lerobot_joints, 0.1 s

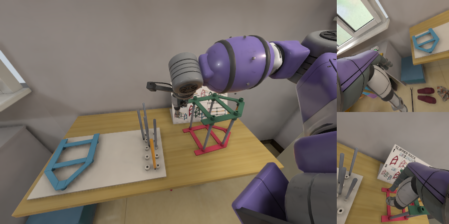R joints 142 67 -117 134 62 -94 106, 429 -288 302, 2 -2 -100, 75 -66 3, 7, tips 15 31 124, 16 63 125, 6 43 73, -10 40 66. L joints -2 60 71 125 83 -105 7, 295 456 366, 0 0 -100, -100 0 0, 96, tips 15 12 123, 21 -106 124, 4 -106 125, -13 -107 122. Torso joints 471. Base. Head -34 38. Camera 138 -48 593, 65 -44 -62, -56 -83 0
{"right_j1.pos": 142.1, "right_j2.pos": 67.1, "right_j3.pos": -117.3, "right_j4.pos": 133.9, "right_j5.pos": 62.3, "right_j6.pos": -93.9, "right_j7.pos": 105.7, "right_grip.pos": 7, "right_thumb_x.pos": 15.3, "right_thumb_y.pos": 31.3, "right_thumb_z.pos": 123.9, "right_index_x.pos": 15.5, "right_index_y.pos": 62.9, "right_index_z.pos": 125.0, "right_middle_x.pos": 6.3, "right_middle_y.pos": 43.4, "right_middle_z.pos": 73.4, "right_ring_x.pos": -9.9, "right_ring_y.pos": 40.4, "right_ring_z.pos": 65.6, "left_j1.pos": -1.6, "left_j2.pos": 60.2, "left_j3.pos": 71.4, "left_j4.pos": 125.4, "left_j5.pos": 82.8, "left_j6.pos": -104.9, "left_j7.pos": 7.1, "left_grip.pos": 100, "left_thumb_x.pos": 15.0, "left_thumb_y.pos": 12.0, "left_thumb_z.pos": 123.1, "left_index_x.pos": 21.1, "left_index_y.pos": -105.7, "left_index_z.pos": 124.2, "left_middle_x.pos": 4.0, "left_middle_y.pos": -106.2, "left_middle_z.pos": 125.3, "left_ring_x.pos": -12.6, "left_ring_y.pos": -106.9, "left_ring_z.pos": 121.5, "t1.pos": 471.0, "forward.pos": 0.0, "left.pos": 0.0, "turn_left.pos": 0.0, "pan.pos": -34.0, "tilt.pos": 38.0}

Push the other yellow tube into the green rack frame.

{"right_j1.pos": 142.2, "right_j2.pos": 64.5, "right_j3.pos": -117.4, "right_j4.pos": 137.1, "right_j5.pos": 61.6, "right_j6.pos": -89.8, "right_j7.pos": 103.6, "right_grip.pos": 11, "right_thumb_x.pos": 14.6, "right_thumb_y.pos": 28.6, "right_thumb_z.pos": 124.4, "right_index_x.pos": 14.9, "right_index_y.pos": 65.6, "right_index_z.pos": 125.4, "right_middle_x.pos": 6.2, "right_middle_y.pos": 43.8, "right_middle_z.pos": 73.7, "right_ring_x.pos": -9.9, "right_ring_y.pos": 40.6, "right_ring_z.pos": 66.3, "left_j1.pos": -1.4, "left_j2.pos": 60.4, "left_j3.pos": 71.7, "left_j4.pos": 125.3, "left_j5.pos": 83.0, "left_j6.pos": -105.1, "left_j7.pos": 7.2, "left_grip.pos": 100, "left_thumb_x.pos": 15.0, "left_thumb_y.pos": 12.0, "left_thumb_z.pos": 123.1, "left_index_x.pos": 21.1, "left_index_y.pos": -105.7, "left_index_z.pos": 124.2, "left_middle_x.pos": 4.0, "left_middle_y.pos": -106.2, "left_middle_z.pos": 125.3, "left_ring_x.pos": -12.6, "left_ring_y.pos": -106.9, "left_ring_z.pos": 121.5, "t1.pos": 469.5, "forward.pos": 0.0, "left.pos": -0.2, "turn_left.pos": 0.0, "pan.pos": -34.0, "tilt.pos": 38.0}
